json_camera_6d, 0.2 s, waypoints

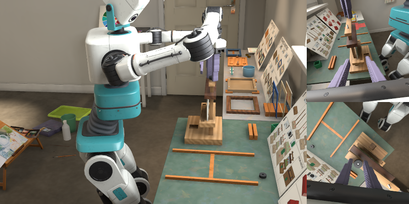R 247 -107 1510, 4 92 39, -35 -35 87, 34. L 273 -156 1796, -12 79 -59, -99 -2 17, 50. Base. Camera 796, -4 -92 -38
{"right": {"position": [0.247, -0.107, 1.510], "rotation": [-0.935, 0.175, -0.309, -0.352, -0.352, 0.867], "gripper": 0.034}, "left": {"position": [0.273, -0.156, 1.796], "rotation": [-0.121, -0.606, -0.786, -0.985, -0.025, 0.171], "gripper": 0.050}, "base": [0.000, 0.000, 0.000]}

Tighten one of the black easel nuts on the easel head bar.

{"right": {"position": [0.247, -0.106, 1.510], "rotation": [-0.667, 0.309, -0.678, -0.744, -0.227, 0.628], "gripper": 0.034}, "left": {"position": [0.273, -0.156, 1.797], "rotation": [-0.121, -0.606, -0.786, -0.985, -0.023, 0.170], "gripper": 0.050}, "base": [0.000, 0.000, 0.000]}
